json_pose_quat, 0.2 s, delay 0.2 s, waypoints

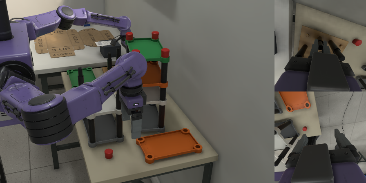R 400 -300 221, 0 0 -100, 0 -100 0, 94. L 662 503 93, 21 1 -98, 7 -100 0, 17. Base. Camera 137 -1114 821, 29 83 -49, 95 -32 1
{"right": {"position": [0.400, -0.300, 0.221], "rotation": [0.000, -1.000, 0.000, 0.000], "gripper": 0.094}, "left": {"position": [0.662, 0.503, 0.093], "rotation": [0.002, -0.994, -0.037, -0.106], "gripper": 0.017}, "base": [0.000, 0.000, 0.000]}

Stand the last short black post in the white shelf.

{"right": {"position": [0.401, -0.300, 0.221]}, "left": {"position": [0.661, 0.501, 0.174], "rotation": [0.003, -0.994, -0.034, -0.104], "gripper": 0.000}}
